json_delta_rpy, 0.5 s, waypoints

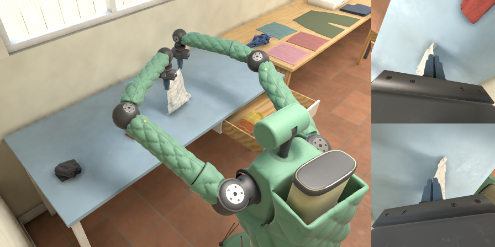R 1026 -88 1036, 0 0 -100, -76 -65 0, 2. L 863 99 1037, 0 0 -100, 76 65 0, 2. Base. Camera -439 757 2031, 64 -39 -66, -52 -85 -1

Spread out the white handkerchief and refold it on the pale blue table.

{"right": {"position": {"x": -6.4, "y": -26.1, "z": 39.9}, "rotation": {"roll": 1.3, "pitch": -2.1, "yaw": -15.0}, "grip": 0.05}, "left": {"position": {"x": 55.6, "y": 10.5, "z": 38.9}, "rotation": {"roll": 1.6, "pitch": -2.0, "yaw": -15.1}, "grip": 0.05}, "base": {"forward": 0.0, "left": 0.1, "turn_left": 0.0}}
